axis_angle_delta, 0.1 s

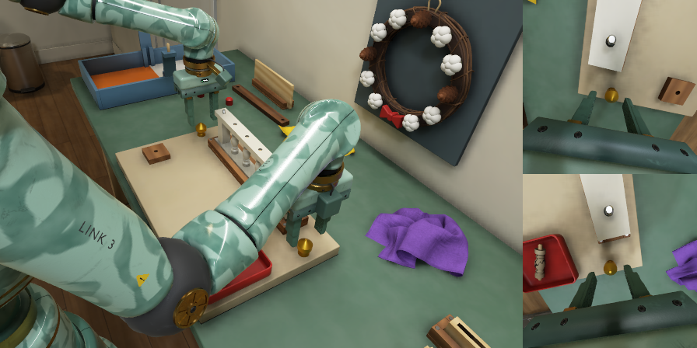R 447 -243 79, 0 0 -100, 98 -20 0, 49. L 535 172 76, 0 0 -100, -98 20 0, 48. Base. Camera 73 -492 561, 55 54 -63, 73 -68 5

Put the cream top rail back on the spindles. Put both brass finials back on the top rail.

right position: 0.0 -0.4 -1.9; rotation: -0.69 0.17 -0.70 0.7
left position: -0.3 0.1 -2.4; rotation: 0.25 -0.96 -0.11 0.1
base: 0.0 0.0 0.0
